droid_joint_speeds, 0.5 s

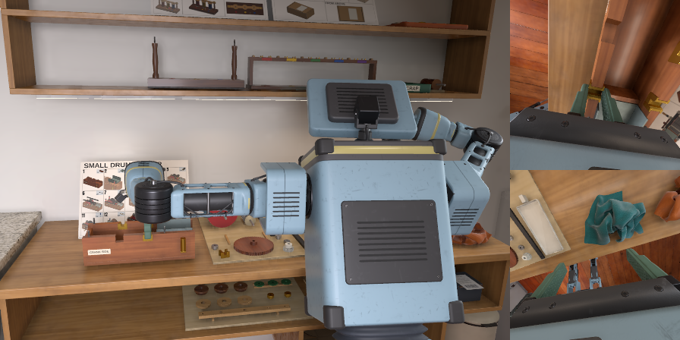R joints 139 49 -84 119 -63 103 -106, 381 -205 280, 0 0 -100, 0 -100 0, 110. L joints 110 105 -86 99 91 -90 -91, 304 642 102, 0 0 -100, 100 9 0, 25. Torso joints 430. Base. Camera -1065 449 654, 96 -11 -24, -11 -99 2

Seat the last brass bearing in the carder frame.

[0.00, 0.00, 0.00, 0.00, 0.00, 0.00, 0.00, 0.00, 0.01, 0.00, 0.03, 0.00, 0.00, -0.03, 0.00, 0.67, 0.000, 0.000, 0.000, 0.000]
